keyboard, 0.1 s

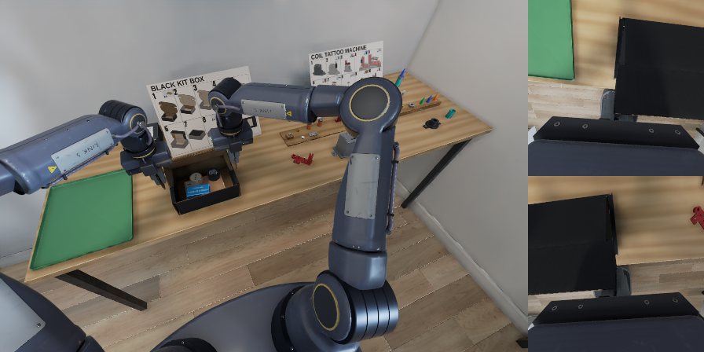R -92 531 490, -3 100 4, 94 1 35, 3. L -302 532 409, -2 100 4, 93 0 37, 6. Base. Camera 747, 0 78 62, 100 0 0

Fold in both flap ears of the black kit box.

R> x2 L> x6
